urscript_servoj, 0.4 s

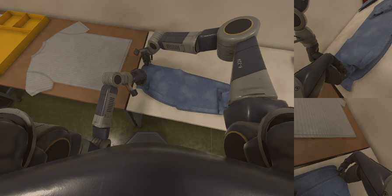R joints 6 86 -118 56 89 -39 28, 609 3 872, -14 -8 -99, 87 47 -16, 0, tips 15 37 125, 22 52 126, 9 52 127, -12 47 122, -28 49 109. L joints -7 5 -6 103 29 -67 -36, 454 26 872, 14 -16 -98, -66 72 -21, 0, tips 15 -38 124, 21 -52 126, 5 -52 125, -12 -47 122, -28 -49 110. Torso joints 620. Base. Head 0 66. Camera 93 0 1458, 40 0 -91, 0 -100 0
servoj([0.1062, 1.5033, -2.0672, 0.9749, 1.5538, -0.6763, 0.4957]) # right
rq_move(255) # right
set_thumb([0.015, 0.037, 0.125]) # right
set_index([0.022, 0.052, 0.126]) # right
set_middle([0.009, 0.052, 0.127]) # right
set_ring([-0.012, 0.047, 0.122]) # right
set_little([-0.028, 0.049, 0.109]) # right
servoj([-0.1208, 0.0869, -0.0960, 1.7969, 0.4992, -1.1721, -0.6330]) # left
rq_move(255) # left
set_thumb([0.015, -0.038, 0.124]) # left
set_index([0.021, -0.052, 0.126]) # left
set_middle([0.005, -0.052, 0.125]) # left
set_ring([-0.012, -0.047, 0.122]) # left
set_little([-0.028, -0.049, 0.110]) # left
set_torso([0.620])
set_base([0.000, 0.000, 0.0000])
set_head([0.0000, 1.1519])

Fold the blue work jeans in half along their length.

servoj([0.1121, 1.5161, -2.0685, 0.9945, 1.5418, -0.6765, 0.5144]) # right
set_thumb([0.021, 0.075, 0.104]) # right
set_index([0.019, 0.031, 0.115]) # right
set_middle([0.005, 0.039, 0.120]) # right
servoj([-0.1045, 0.0622, -0.0835, 1.7928, 0.5210, -1.1603, -0.6748]) # left
rq_move(205) # left
set_thumb([0.015, -0.019, 0.124]) # left
set_index([0.022, -0.074, 0.127]) # left
set_middle([0.004, -0.078, 0.126]) # left
set_ring([-0.014, -0.080, 0.123]) # left
set_little([-0.029, -0.081, 0.111]) # left
